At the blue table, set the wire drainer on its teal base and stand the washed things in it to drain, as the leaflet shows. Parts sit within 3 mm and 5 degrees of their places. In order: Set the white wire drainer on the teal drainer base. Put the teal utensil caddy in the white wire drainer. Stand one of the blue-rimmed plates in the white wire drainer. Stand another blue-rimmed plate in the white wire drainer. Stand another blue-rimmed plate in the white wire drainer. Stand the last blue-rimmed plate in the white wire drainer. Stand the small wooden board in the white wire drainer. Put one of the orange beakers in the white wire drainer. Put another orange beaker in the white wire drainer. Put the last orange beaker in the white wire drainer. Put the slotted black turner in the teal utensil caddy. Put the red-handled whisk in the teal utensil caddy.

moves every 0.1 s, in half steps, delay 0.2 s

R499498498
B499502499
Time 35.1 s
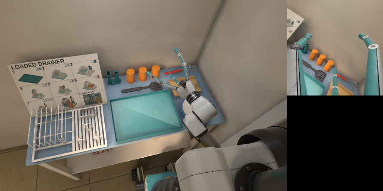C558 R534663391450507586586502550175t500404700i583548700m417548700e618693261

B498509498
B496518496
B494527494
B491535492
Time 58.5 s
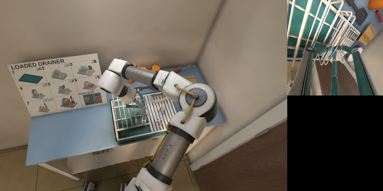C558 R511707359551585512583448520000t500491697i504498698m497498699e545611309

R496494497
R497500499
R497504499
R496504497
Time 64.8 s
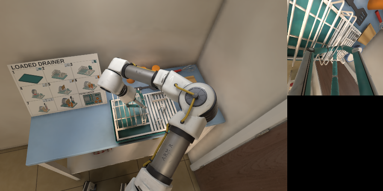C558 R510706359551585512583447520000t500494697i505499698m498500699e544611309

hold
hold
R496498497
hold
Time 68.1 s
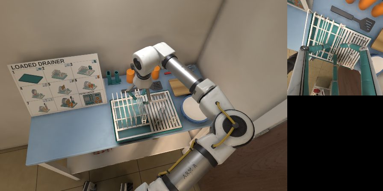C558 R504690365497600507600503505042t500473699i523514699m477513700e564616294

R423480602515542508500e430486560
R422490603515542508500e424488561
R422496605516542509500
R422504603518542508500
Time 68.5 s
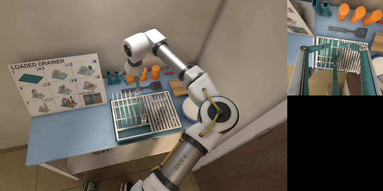C558 R492685382495599515598508481042t500473699i523514699m477513700e551613304

R423510602518542508500
R424518600518542508500
R428528593516542509500
R440540578515536508500
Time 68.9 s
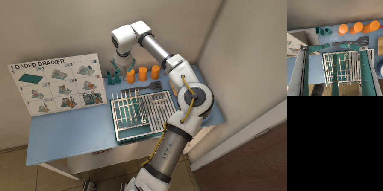C558 R479686400495597525590515459042t500473699i523514699m477513700e537613314

R454550559513530507500
R471556534511522503500
R484554517508516502500
R493538504505510502500
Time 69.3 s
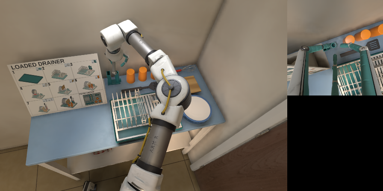C558 R470693414497595532579522442042t500473699i523514699m477513700e527618320

hold
hold
hold
hold
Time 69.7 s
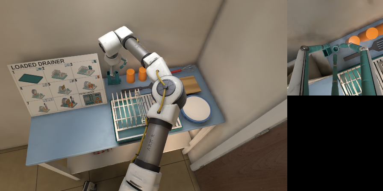C558 R469699416498594535575525439042t500473699i523514699m477513700e526620321

R496508497
R494520497
R494534497
R496542497e498516505
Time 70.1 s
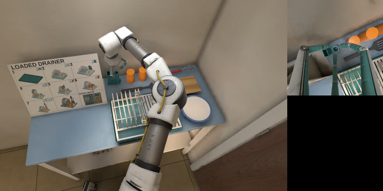C558 R468700416498593535575525439042t500473699i523514699m477513700e526620321

R498544496e497518504
R498540496
R496534497
R497526499
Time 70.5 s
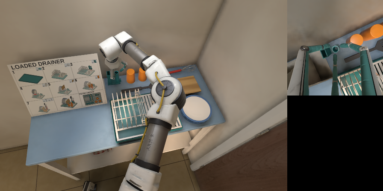C558 R468707415498594535575525439042t500473699i523514699m477513700e526622322

R497516499
hold
hold
hold
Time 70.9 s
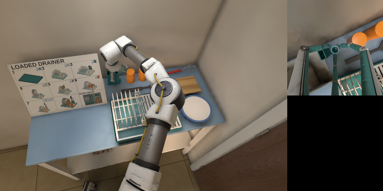C558 R468711416498594535575525439042t500473699i523514699m477513700e526624323

Rt500503500i498499500m503499500
Rt500505500i496498500m505498500
Rt500505500
Rt500505500i496498500m504497500
Rt500505500i496498500m504497500
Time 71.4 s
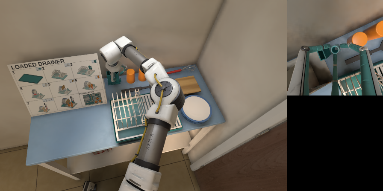C558 R468712415498594535575525439035t500477699i521512699m480512700e526624323

Rt500505500i496498500m504497500
Rt500505500i496497500m505497500
Rt500501499i499499499m502499499
Rt500507497i491495496m510494496
